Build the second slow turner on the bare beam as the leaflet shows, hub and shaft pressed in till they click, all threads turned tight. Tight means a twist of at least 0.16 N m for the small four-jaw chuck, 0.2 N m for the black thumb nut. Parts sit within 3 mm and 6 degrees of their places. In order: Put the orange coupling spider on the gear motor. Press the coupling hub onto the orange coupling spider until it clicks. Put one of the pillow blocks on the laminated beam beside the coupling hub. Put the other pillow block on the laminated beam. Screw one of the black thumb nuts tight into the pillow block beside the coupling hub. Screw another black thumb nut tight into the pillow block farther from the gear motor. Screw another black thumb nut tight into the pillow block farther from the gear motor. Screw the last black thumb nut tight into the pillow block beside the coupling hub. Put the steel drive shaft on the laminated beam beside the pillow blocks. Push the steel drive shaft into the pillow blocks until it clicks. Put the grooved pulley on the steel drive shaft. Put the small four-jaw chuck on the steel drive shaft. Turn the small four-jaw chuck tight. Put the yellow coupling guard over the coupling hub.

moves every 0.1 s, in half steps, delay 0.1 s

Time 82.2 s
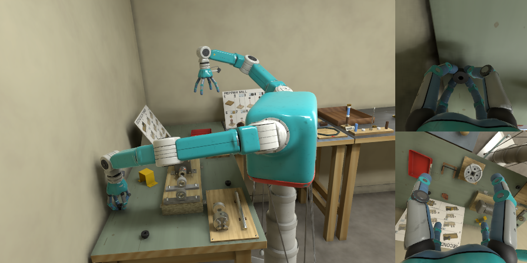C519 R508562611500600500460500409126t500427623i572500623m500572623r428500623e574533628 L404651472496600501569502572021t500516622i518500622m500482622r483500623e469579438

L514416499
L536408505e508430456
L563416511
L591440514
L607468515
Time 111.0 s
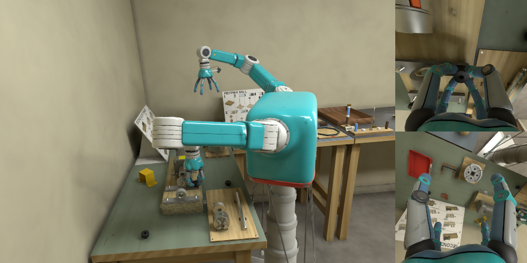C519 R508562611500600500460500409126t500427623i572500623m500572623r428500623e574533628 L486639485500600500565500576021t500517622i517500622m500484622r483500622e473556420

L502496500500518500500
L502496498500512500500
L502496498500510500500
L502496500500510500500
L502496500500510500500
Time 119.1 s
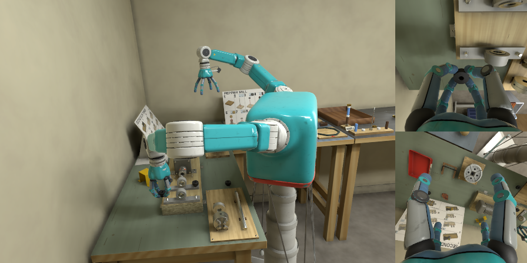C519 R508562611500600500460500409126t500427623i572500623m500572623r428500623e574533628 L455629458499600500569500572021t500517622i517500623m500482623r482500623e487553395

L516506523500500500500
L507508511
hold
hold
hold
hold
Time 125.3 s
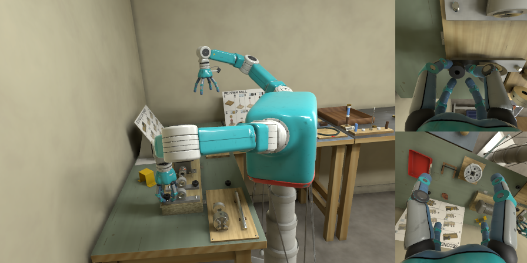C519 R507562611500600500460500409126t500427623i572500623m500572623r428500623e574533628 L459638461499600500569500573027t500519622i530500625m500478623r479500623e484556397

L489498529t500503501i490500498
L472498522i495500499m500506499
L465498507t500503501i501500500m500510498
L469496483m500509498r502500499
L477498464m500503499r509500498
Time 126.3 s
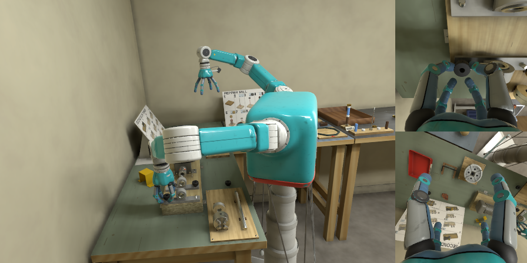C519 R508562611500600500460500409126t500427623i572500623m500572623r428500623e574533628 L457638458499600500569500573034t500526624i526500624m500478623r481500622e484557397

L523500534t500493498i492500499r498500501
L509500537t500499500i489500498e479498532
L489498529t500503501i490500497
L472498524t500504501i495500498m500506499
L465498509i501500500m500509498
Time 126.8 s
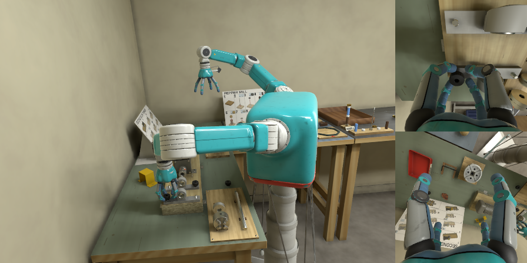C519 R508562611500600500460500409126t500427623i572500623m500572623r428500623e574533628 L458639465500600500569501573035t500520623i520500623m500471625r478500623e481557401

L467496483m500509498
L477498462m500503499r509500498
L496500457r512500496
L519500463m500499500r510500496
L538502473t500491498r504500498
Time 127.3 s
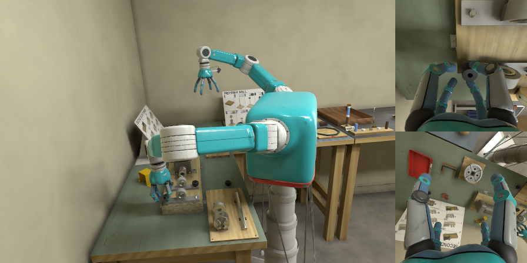C519 R507562611500600500460500409126t500427623i572500623m500572623r428500623e574533628 L453638461500600501569500572036t500529625i521500623m500480623r477500624e482557400

L539500489t500488497r499500501
L531500515t500489497
L523500534i492500498m500499500
L509500537t500499499i489500497
L495498530t500503501i490500497
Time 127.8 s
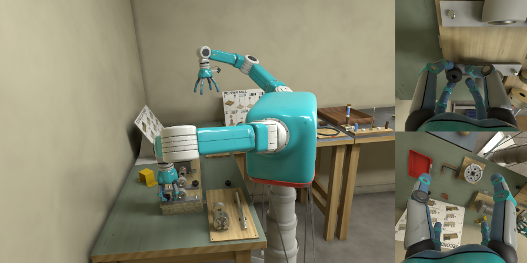C519 R508562611500600500460500409126t500427623i572500623m500572623r428500623e574533628 L460639463500600500569501573029t500518622i526500624m500475624r479500623e483557398

L494498522t500504501m500506499
Li500500501m500510498
Li502500501m500513497
Lm500515496r499500500
Lm500516496
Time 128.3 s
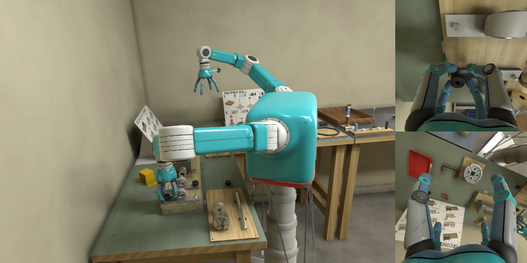C519 R508562611500600500460500409126t500427623i572500623m500572623r428500623e574533628 L458639465499600500569501572039t500521623i520500623m500469625r479500623e481558402

L499496506i501500500m500518495
L483496507m500519494
L472496500m500519494
L469496481m500516494r503500499
L479498466r509500498e511494483
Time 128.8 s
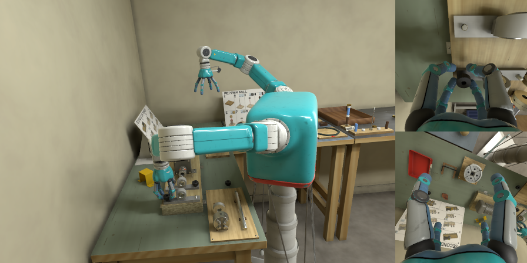C519 R508562611500600500460500409126t500427623i572500623m500572623r428500623e574533628 L455639465500600500569500572024t500522623i522500623m500484622r469500625e480558403

L497498460m500502499r513500497
L521498464m500492503r511500497
L539502471t500492498m500490504r505500498
L539502489t500488497m500491503r499500500
L531500517t500490497
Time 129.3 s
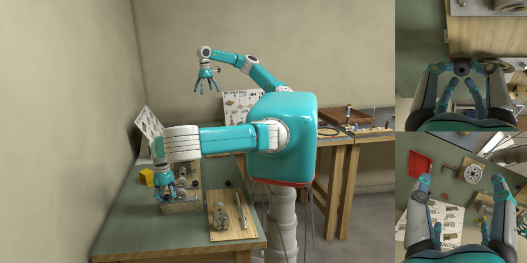C519 R508562611500600500460500409126t500427623i572500623m500572623r428500623e574533628 L457639458499600500569500573030t500525624i527500624m500482622r481500622e484557397

L523500534t500494498i492500498
L509500537t500499500i489500498
L487498529t500503501i490500498m500501500r499500501
L470498524m500506499
L465498509i499500500m500509498
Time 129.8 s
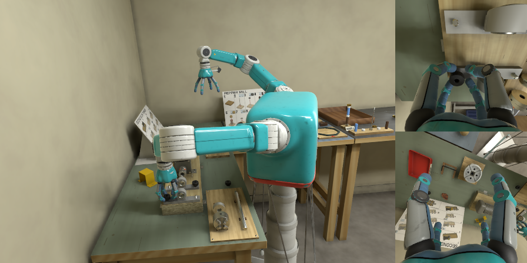C519 R508562610500600500460500409126t500427623i572500623m500572623r428500623e574533628 L458639465499600500569501573035t500520623i520500623m500471625r479500623e481558401

L469496483i502500500m500509497
L477498462m500503499r509500497
L496500457m500499500r512500496
L519500463r510500497
L538502473t500492498
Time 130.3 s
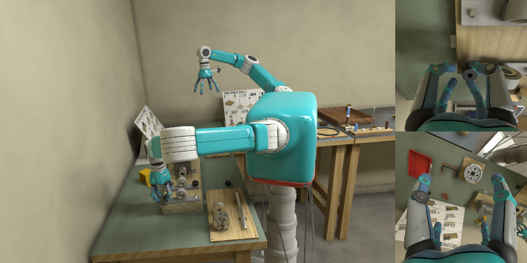C519 R507562611500600500460500409126t500427623i572500623m500572623r428500623e574533628 L454638461500600501569500572038t500530625i521500623m500479623r478500623e482558399

L539500489t500488497r500500501e509490493
L531500515t500490497r497500501
L523500532t500493498
L509500535t500499500i489500498
L487498529t500503501i490500498
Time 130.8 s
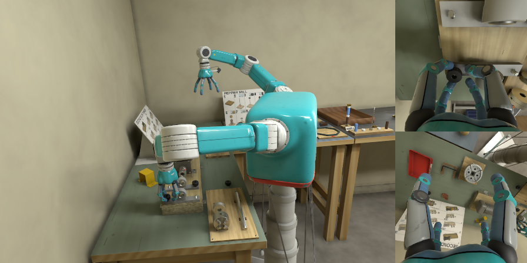C519 R508562611500600500460500409126t500427623i572500623m500572623r428500623e574533628 L460639463500600500569501573029t500518622i526500624m500475624r479500623e483557399

L470498524t500504501i494500499m500506499
L465498509i500500499m500509498
L469496483i502500500m500509498
L477498462m500503499r509500498
L496500457i502500501m500499500r512500497
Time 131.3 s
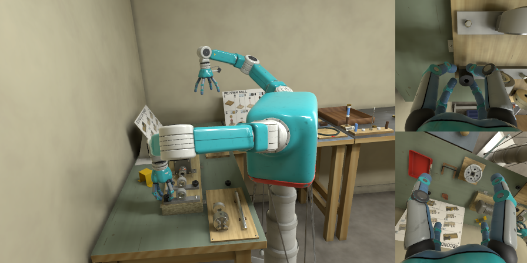C519 R508562611500600500460500409126t500427623i572500623m500572623r428500623e574533628 L454639463500600500569500572028t500522623i520500622m500480623r470500625e481558402

L519498463r510500497
L538500473t500491498r504500499
L539502489t500488497r499500500
L531500515t500490497r498500501
L523500534t500494497i492500498r498500501
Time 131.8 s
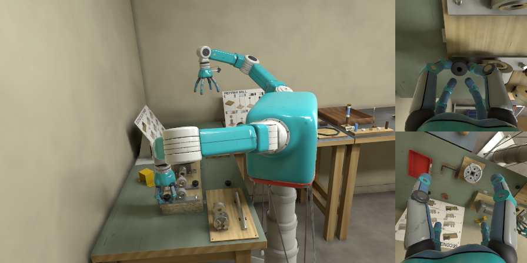C519 R507562610500600500460500409126t500427623i572500623m500572623r428500623e574533628 L458639459499600501569500573030t500521623i530500625m500478623r480500622e485557396

L509500537t500499499i488500497
L487498529t500503501i490500497
L470498522m500507499
L465498509i501500500m500510498e491500515
L467496483m500509498e502496498
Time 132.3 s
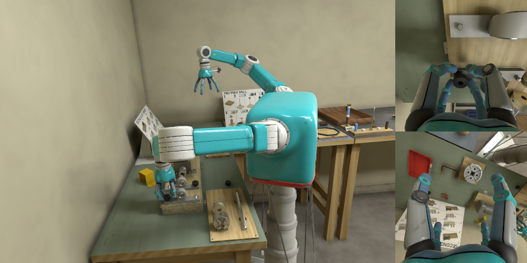C519 R508562611500600500460500409126t500427623i572500623m500572623r428500623e574533628 L456639466500600500569500572032t500521623i519500622m500475624r474500624e480558402

L477498462m500503499r508500498
L496500457m500499500r512500497
L519500463r510500497
L538502473t500492498r504500499
L539500489t500488497r499500500
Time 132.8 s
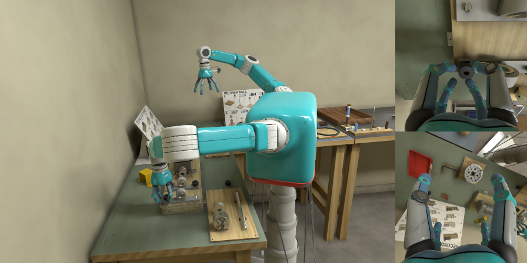C519 R508562611500600500460500409126t500427623i572500623m500572623r428500623e574533628 L456639459500600500569500572037t500530625i521500623m500479623r480500622e483557398

L531500515t500490497i498500500
L523500532t500493498i492500499
L509500537t500499500i489500498
L495498530t500503501i489500497
L494498522i494500498m500506499
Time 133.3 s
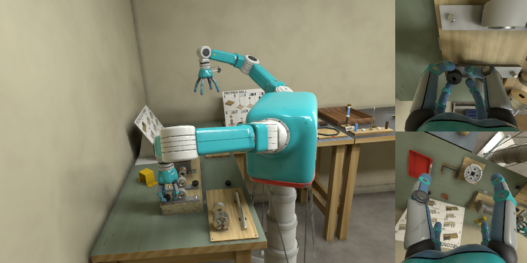C519 R508562611500600500460500409126t500427623i572500623m500572623r428500623e574533628 L460639464500600499569501573034t500518622i522500624m500471625r479500623e482558400

Li500500499m500510498
L503496506i503500501m500513497
Lt500501500m500515496
L498496504m500517495
L481498506m500518494
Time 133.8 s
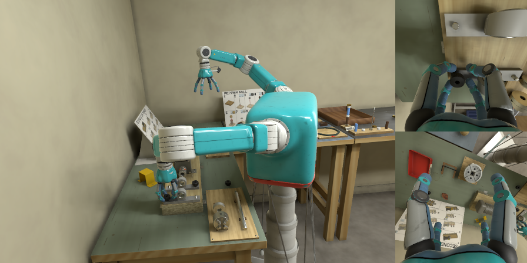C519 R508562611500600500460500409126t500427623i572500623m500572623r428500623e574533628 L459639465499600500569501572038t500521623i521500623m500469625r478500623e481558402

L470498499m500518494
L469496481m500515494
L479498466m500510496r509500498
L497500460m500500501r512500497
L519498463m500492504r510500498
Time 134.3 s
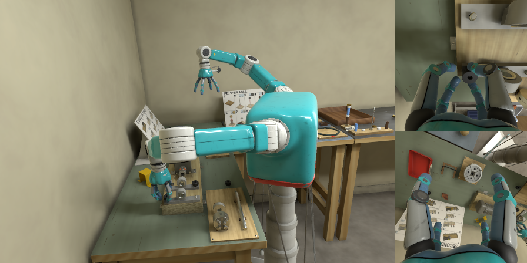C519 R508562611500600500460500409126t500427623i572500623m500572623r428500623e574533628 L453639462500600501569500572025t500527624i522500623m500489619r474500624e481559401

L538500473t500491498m500491504r505500499e518490477
L539500491t500488497m500493502r500500501e509488491
L531500517t500489497r498500501
L523500532i492500498
L507500535t500499500i489500497m500499500r498500500
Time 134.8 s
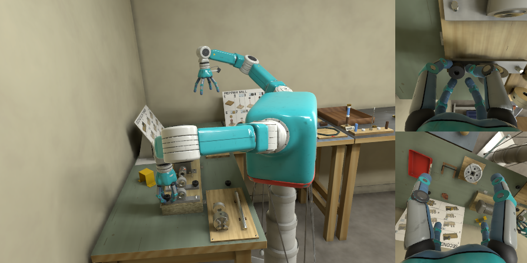C519 R507562611500600500460500409126t500427623i572500623m500572623r428500623e574533628 L460639461499600500569500573026t500519622i530500625m500479623r480500623e484557397

L487498529t500503501i490500497
L470498524t500504501
L465496509i499500500m500509498
L469496483i502500501m500509498
L477498462m500503499r509500498
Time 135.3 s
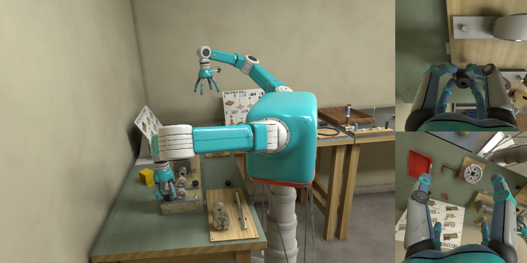C519 R508562611500600500460500409126t500427623i572500623m500572623r428500623e574533628 L455639466500600500569500572030t500521623i519500622m500478623r469500625e480558403

L496498457m500499500r512500497
L519498463i501500500r510500497
L538500473t500491497r504500498
L539500489t500488497r499500500
L531500515t500490497
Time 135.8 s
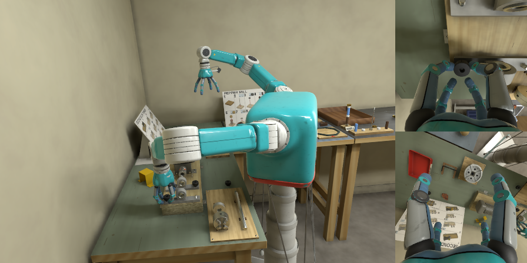C519 R508562611500600500460500409126t500427623i572500623m500572623r428500623e574533628 L457639458499600500569500573033t500525624i527500624m500478623r481500622e484557397

L523500532t500493498i492500498
L509498537t500499500i488500497
L487498529t500503501i490500497m500501500
L470498524t500504501i493500498m500507499
L465496509i499500500m500510498
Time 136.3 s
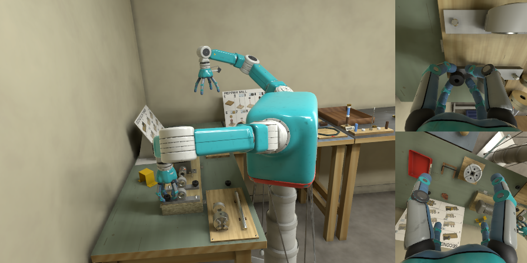C519 R508562610500600500460500409126t500427623i572500623m500572623r428500623e574533628 L458640465500600500569500573035t500520623i520500622m500471625r479500623e481558401

L467496483i502500501m500509497r502500500e502496498
L475498462i503500501m500504498r509500498
L496498457m500499500r512500497
L519498463r510500497
L539500471t500492498r507500498
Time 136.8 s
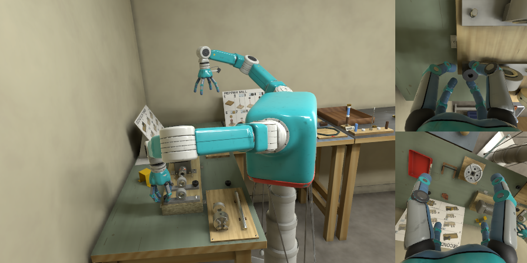C519 R507562611500600500460500409126t500427623i572500623m500572623r428500623e574533628 L453639462499600501569500572035t500529625i521500623m500480622r476500624e482558400

L543502486t500488497r501500500
L531500513t500489497r498500501
L523500532i492500498r497500501
L509498539t500501500i488500497
L489496529t500503501i489500497
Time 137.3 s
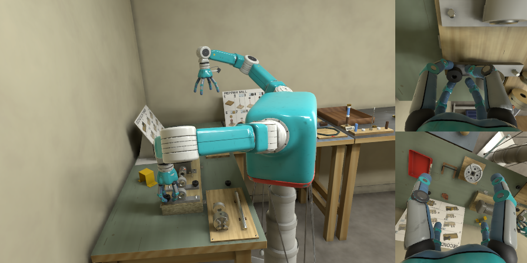C519 R508562611500600500460500409126t500427623i572500623m500572623r428500623e574533628 L460640463500600500569501573030t500518622i526500624m500475624r480500623e483558398

L470496522t500503501i495500498m500507498r499500500
L463498509i501500500m500510497
L467498483m500509498
L477498462t500501500m500503499r508500498
L496498457m500499500r513500497
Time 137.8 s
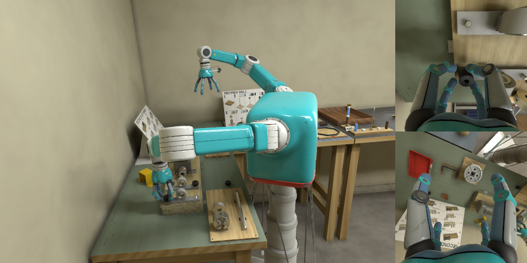C519 R508562611500600500460500409126t500427623i572500623m500572623r428500623e574533628 L454639465500600500569500572028t500521623i520500622m500479623r468500625e480559402

L519498463r510500497
L538500473t500491498r504500499
L535500489498494500500t500488497r499500501e506490495
L511498513500480500500t500490497r498500501
L498500526500470498500t500493497i493500498
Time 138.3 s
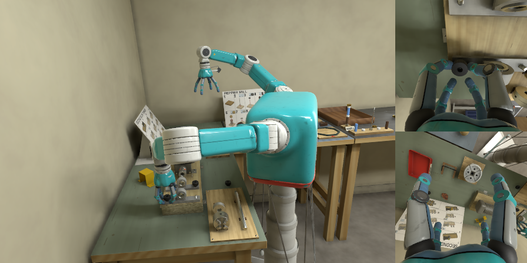C519 R508562610500600500460500409126t500427623i572500623m500572623r428500623e574533628 L458639459499600500568500574032t500524624i528500624m500478623r480500623e484557397

L494498518500466500500i492500498r499500500
L498498504500472500500
L500496498500484500500i499500500
Lt500499500
hold
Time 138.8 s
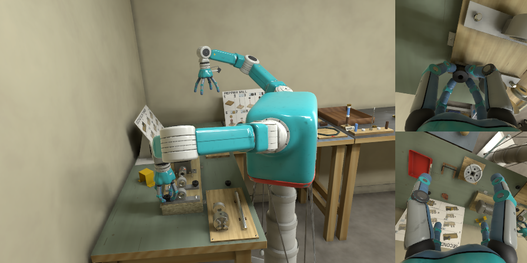C519 R508562611500600500460500409126t500427623i572500623m500572623r428500623e574533628 L457639462500600500548500588027t500519622i522500623m500478623r479500623e482558400

hold
L500498498t500499500
Lt500500501i498500500m500502500r503500500
Lt500501500i495500500m500504500r505500500
Lt500501500r505500500
Li501500500m500504500r505500500
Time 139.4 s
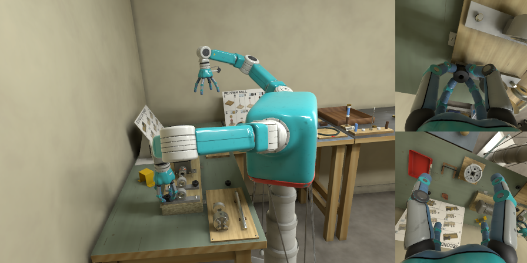C519 R508562611500600500460500409126t500427623i572500623m500572623r428500623e574533628 L457639462500600500548500588027t500521623i520500623m500480623r481500623e482558400

Li501500499m500504500r500500499
Lt500497499i495500498m500503499r505500498
Lt500488495i481500492m500515492r518500491
Lt500482491i473500485m500524485r527500484
Lt500482490i473500484m500525484r527500483
Lt500482490i472500483m500525484r528500482
L502496500500502500500t500479488i469500480m500528481r531500479
L502496500500510500500t500477486i466500476m500531478r533500475
L502496500500520500500t500476485i465500474m500532476r534500473
L502496500500528500500r534500474
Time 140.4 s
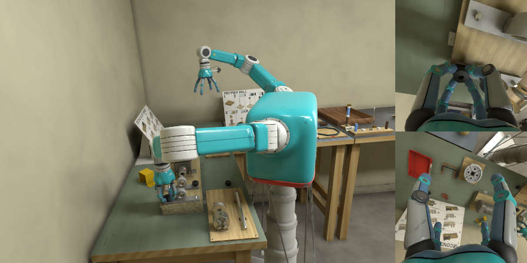C519 R508562611500600500460500409126t500427623i572500623m500572623r428500623e574533628 L457640462500600500550500587021t500519622i518500623m500484622r484500623e482558400

L502496502500530500500m500531477r533500475
L502496502500528500500
L502496502500528500500
L502496502500528500500
L502496502500526500500
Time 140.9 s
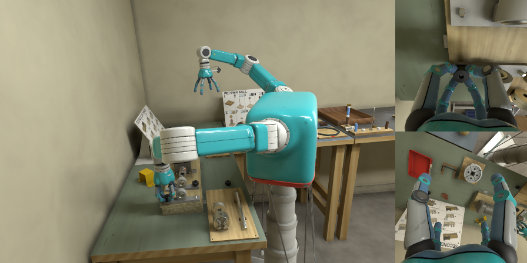C519 R508562611500600500460500409126t500427623i572500623m500572623r428500623e574533628 L457640462500600500570500572021t500519622i519500623m500485622r485500622e482558399

L502496502500522500500
L504496502500514500500
L504496502500510500500
L504496502500510500500
L504496502500510500500
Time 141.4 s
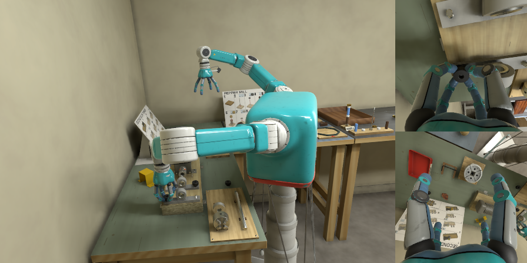C519 R508562611500600500460500409126t500427623i572500623m500572623r428500623e574533628 L457640462500600500580500560021t500519622i519500623m500485622r485500622e482558399

L504496502500510500500m500530478
L504496502500510500500
L504496502500510500500
L504496502500510500500
L504496502500508500500
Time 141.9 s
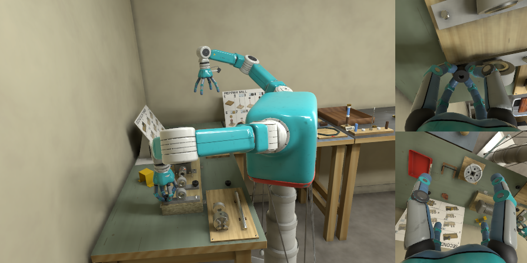C519 R508562611500600500460500409126t500427623i572500623m500572623r428500623e574533628 L457640462500600500583500555021t500519622i519500623m500485622r485500622e482558399

L504496502500508500500
L504496502500510500500
hold
Li464500473m501530479r532500476
hold
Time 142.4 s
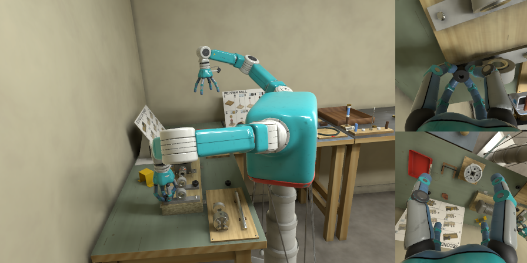C519 R508562611500600500460500409126t500427623i572500623m500572623r428500623e574533628 L457640462500600500586500550021t500519622i519500623m500485622r485500622e482559399

hold
Lt500484492i476500486m501519489r521500488
Lt500497499i495500499m500504499r504500499
L504494502t500501500i501500500m500499500r499500500
Lt500502500i502500500m500498500r498500500
Lt500503499i502500499m500497499r497500499
Lt500506499i505500499m500493499r492500499
Lt500505501i506500500m500491500r490500500
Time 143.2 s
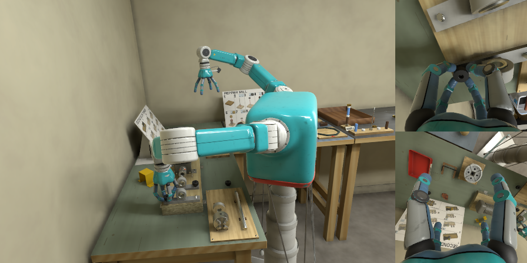C519 R508562611500600500460500409126t500427623i572500623m500572623r428500623e574533628 L457639462500600500587500549027t500522623i522500623m500481623r482500623e482558399

Lt500503501r492500501
Lr496500501
Li501500500
hold
hold
L502490498
